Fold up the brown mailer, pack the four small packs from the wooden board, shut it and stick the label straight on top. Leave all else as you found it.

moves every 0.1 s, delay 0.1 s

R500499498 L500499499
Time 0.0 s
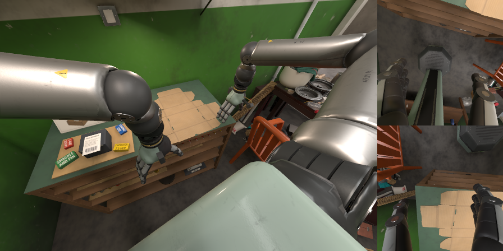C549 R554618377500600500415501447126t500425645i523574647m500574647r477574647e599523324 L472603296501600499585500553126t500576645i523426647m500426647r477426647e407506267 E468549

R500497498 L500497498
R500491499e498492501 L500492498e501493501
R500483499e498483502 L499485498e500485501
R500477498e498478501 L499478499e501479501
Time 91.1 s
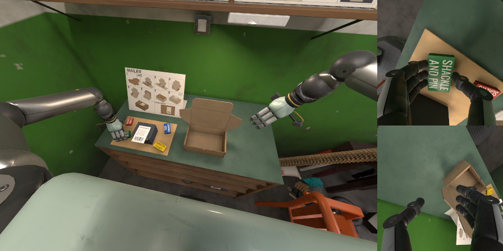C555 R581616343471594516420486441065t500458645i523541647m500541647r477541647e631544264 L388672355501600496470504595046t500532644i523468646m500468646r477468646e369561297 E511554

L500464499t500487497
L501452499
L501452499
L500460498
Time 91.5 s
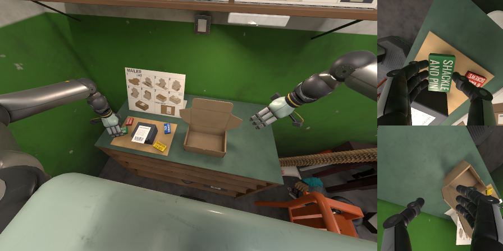C555 R581616343471594516421486441065t500458645i523541647m500541647r477541647e631544264 L388658355501600497470504595045t500532645i523469646m500470647r477470647e366556294 E511554

L500477498
hold
hold
hold
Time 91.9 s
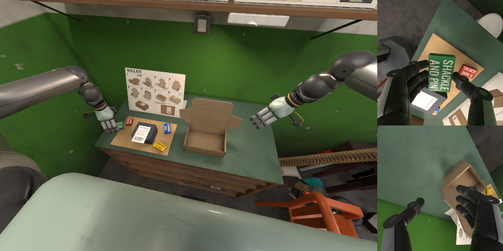C555 R581616343471594516420486441065t500458645i523541647m500541647r477541647e631544264 L388647355501600496470504595045t500532645i523469646m500470647r477469647e364553292 E511554

L519499497500496500500
L539499495500492500500
L553498494501489500500
L559498493501487500500e515497522
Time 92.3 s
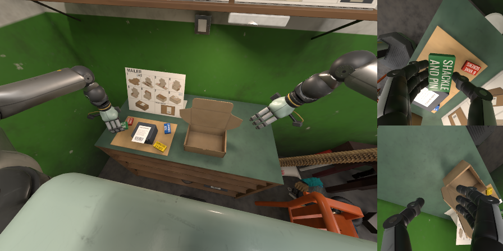C555 R581616343472595516420486441065t500458645i523541647m500541647r477541647e631544264 L396647355502600496464504593045t500532645i523469646m500470647r477469647e366553294 E511554

L562499493500487500500e520493526
L562498493500487500500e524494529
L562499492500486499500e528493532
L562499492500486499500e532493532
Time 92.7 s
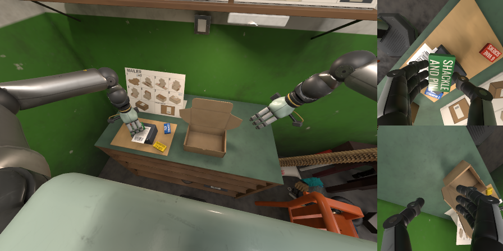C555 R581616343471594516420486441065t500458645i523541647m500541647r477541647e631544264 L422647352502600497447504585045t500532645i523469646m500470647r477469647e373551304 E511554

L562499493500486500500e537495532
L562499492500486500500e541495532
L561498493500487500500e543498528
L562498493501487499500e545502527
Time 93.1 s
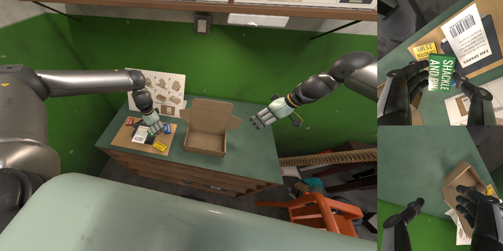C555 R581616343471594516420486441065t500458645i523541647m500541647r477541647e631544264 L450648349502600497430504571045t500532645i523469646m500470647r477469647e388549318 E511554

Re499501502 L561500492500486499500e549498524
L562499493500486499500e553496522
L561498493501486500500e555500519
L561499493501487500500e556505514
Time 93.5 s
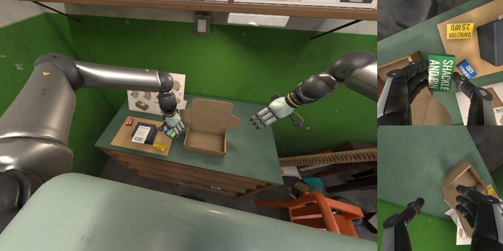C555 R581616343471594516420486441065t500458645i523541647m500541647r477541647e631544264 L478647346503600498417504555045t500532645i523469646m500470647r477469647e410548328 E511554

Re499500502 L561499492500487499500e557503510
L560499493500486499500e558498506
L561498493501486499500e560498502
L559500493501487500500e562495497
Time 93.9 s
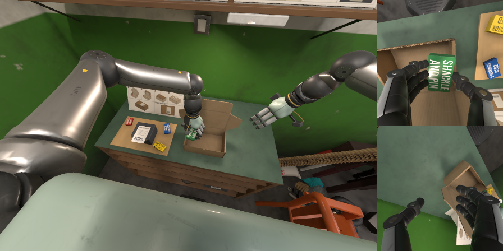C555 R581616343471594516420486441065t500458645i523541647m500541647r477541647e631544264 L505647343503600498407504537045t500532645i523469646m500470647r477469647e435548333 E511554

L551507493500489500500e556501494
L539515495500492499500e541512492
L520530497501495499500e527522494
L506541499501498499500
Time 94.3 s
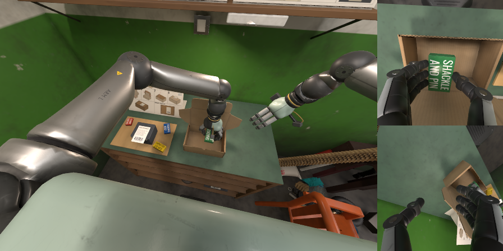C555 R581616343471594516420486441065t500458645i523541647m500541647r477541647e630544264 L527651341503600499402503521045t500532645i523469646m500470647r477469647e457550331 E511554

L499543499
L498538500
L498528499
L499516499t500490498i500505499m500505499r500505499
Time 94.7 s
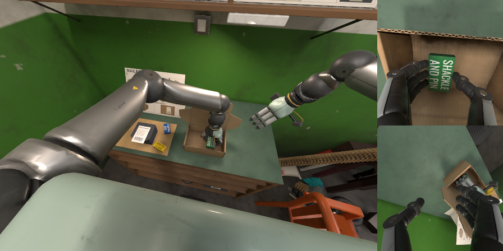C555 R581616343471594516421486441065t500458645i523541647m500541647r477541647e630544264 L530669341504600499402504519045t500532645i523469646m500470647r477469647e463561328 E511554

L499508499t500497500i500502500m500502500r500502500
Lt500501500i500499500m500499500r500499500
hold
Li500499500m500499500r500499500
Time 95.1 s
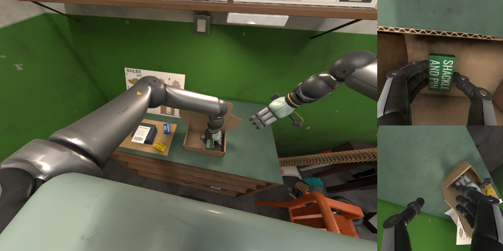C555 R581616343471594516421486441065t500458645i523541647m500541647r477541647e630544264 L529674341504600499402504519047t500534645i523469647m500469647r477469647e463564328 E511554

Lt500501500i500499500m500499500r500499500
Lt500503500i500497500m500497500r500497500
Lt500506500i500495500m500494500r500495500
Lt500504500m500495500
hold
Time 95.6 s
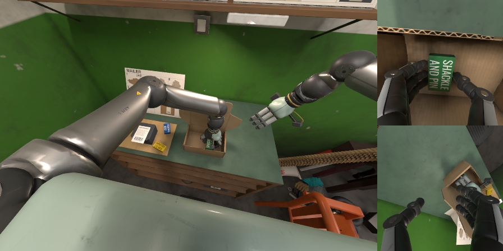C555 R581616343471594516421486441065t500458645i523541647m500541647r477541647e630544264 L529674341504600499402504519053t500537645i523466647m500465647r477466647e463564328 E511554

L499497499
L499486499r500499500
L499473499
L499459499
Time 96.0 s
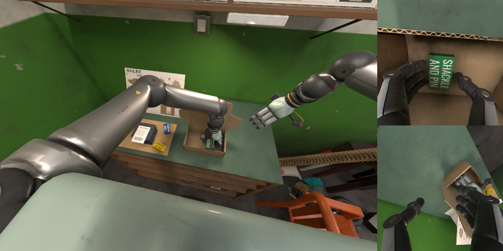C555 R581616343471594516421486441065t500458645i523541647m500541647r477541647e630544264 L529672341504600499402504519058t500539645i523463647m500463647r477463647e463563328 E511554

L497451499500499500500
L488453499500495500500
L476464497500490500500e475476507
L461479496500483500500e464480507
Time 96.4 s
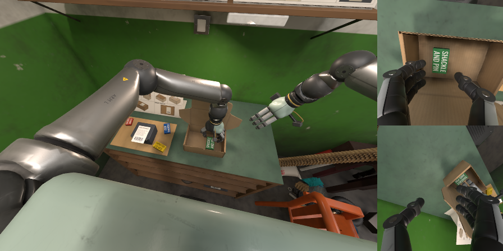C555 R581616343471594516421486441065t500458645i523541647m500541647r477541647e630544264 L527653341504600500401504516058t500539645i523463647m500463647r477463647e457552331 E511554

Re499500502 L448493495499477500500e453493506
Re499499502 L441500494499474500500e445502503
L440501494500473500500e444504500
L440501493500473500500e444505495
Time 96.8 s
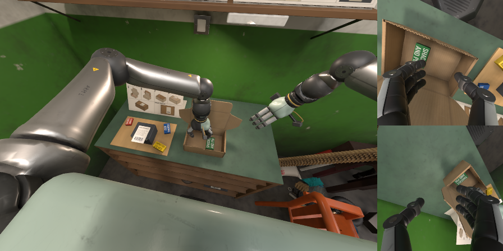C555 R581616343471594516421486441065t500458645i523541647m500541647r477541647e630543264 L507647339504600501401504484058t500539645i523463647m500463647r477463647e436547333 E511554

Re499498502 L442500493500473500500t500501500i500499500e445503491
Re499504503 L441500494500473500500e445502488
L441500494500473500500e445503482
L441501494500474500500e448501479
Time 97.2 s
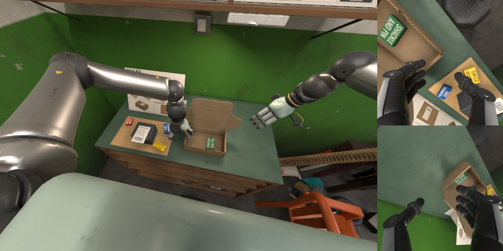C555 R581616343471594516421486441065t500458645i523541647m500541647r477541647e631544264 L481648337504600503417505445059t500539645i523463647m500463647r477463647e411549329 E511554

L443501494500474500500
L450500495500477500500
L460500495499482500500
L477500497499490500500
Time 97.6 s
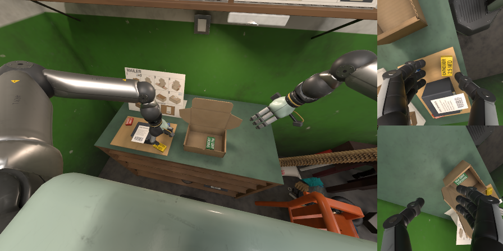C555 R581615343471594516421486441065t500458645i523541647m500541647r477541647e631544264 L457648335503600504444505417059t500539645i523462647m500463647r477463647e388549318 E511554

hold
hold
hold
L500517499
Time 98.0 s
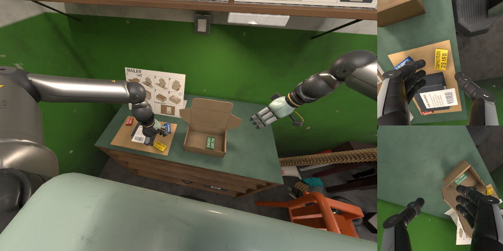C555 R581616343471594516421486441065t500458645i523541647m500541647r477541647e631544264 L451648334502600504451504413059t500539645i523462647m500463647r477463647e384549314 E511554

L499534499
L499544499e508520505
L499543500501500500500t500498500i500502500m500502500r500502500e510519505
L499535499t500495500i500505500m500505500r500505500
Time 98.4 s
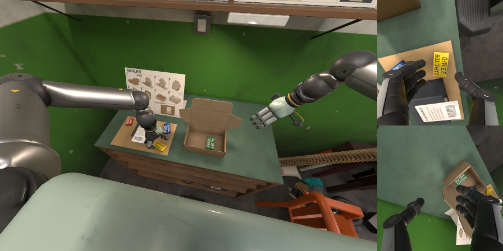C555 R581616343471594516421486441065t500458645i523541647m500541647r477541647e631544264 L451661335502600503451504413059t500539645i523462647m500463647r477463647e386556315 E511554

L500523498t500491500i500509500m500509500r500509500
L500510498t500489500i500511500m500511500r500511500
Lt500488500i500511500m500511500r500511500
Lt500494500i500503500m500503500r500503500
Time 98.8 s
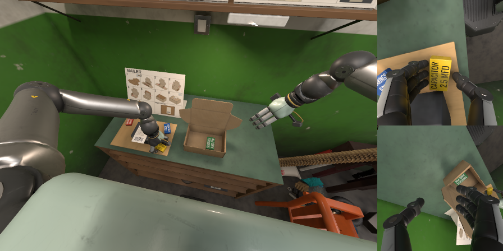C555 R581616343471594516421486441065t500458645i523541647m500541647r477541647e631544264 L451673334502600504451504413044t500532645i523470647m500470647r477471647e388561316 E511554

Lt500495498i500502499m500502499r500502499
Lt500491497i500504499m500504499r500504499
Lt500487496i500507498m500507498r500507498
hold
